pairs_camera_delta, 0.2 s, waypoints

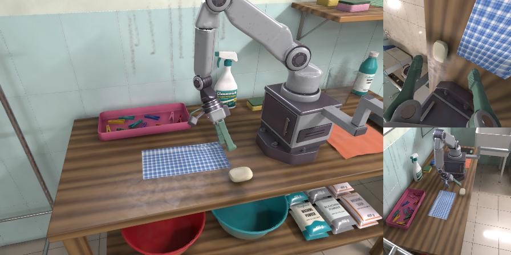R 114 53 858, 37 92 15, -12 -11 99, 98. Camera 622, 0 -82 -57

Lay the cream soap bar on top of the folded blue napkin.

position x=+19 y=+23 z=-27 rotation rx=+14.2 ry=-3.7 rz=-7.6
